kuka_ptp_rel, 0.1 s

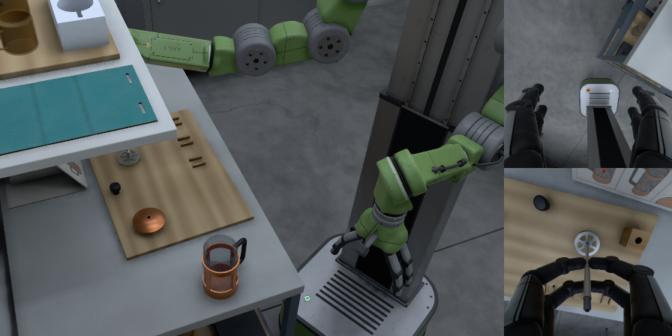R joints 43 16 51 35 135 126 -167, 464 -553 958, 0 0 -100, -18 -98 0, 1, tips 19 -9 130, 18 8 130, -18 7 129, -18 -5 129. L joints -8 -33 81 65 123 145 -141, 435 143 987, 1 -1 -100, -2 -100 1, 126, tips 18 74 147, 18 -74 147, -18 -74 147, -18 74 147. Torso joints 796. Base. Camera 1134 372 1901, -57 -44 -69, -65 76 4

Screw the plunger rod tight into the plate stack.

R: PTP_REL {A1 0.01, A2 0.13, A3 -0.39, A4 0.01, A5 0.24, A6 -0.39, A7 0.23}
R: GRIP(0.0)
